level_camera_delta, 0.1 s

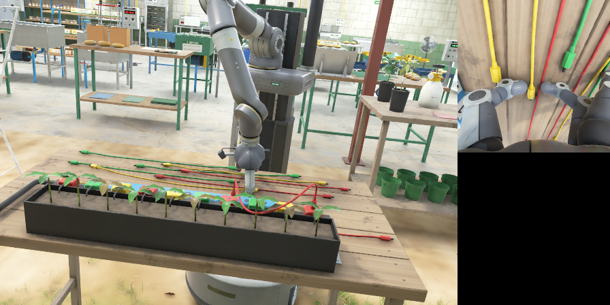R 116 566 1210, 8 99 12, -1 -12 99, 24, tips 0 -24 157, 30 125 157, 0 23 160, -30 125 157. Base. Camera 572, 3 34 94, 100 -9 0

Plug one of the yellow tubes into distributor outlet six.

R501503501500500500498t500502501i500500500m500497500r500500500 B500500500
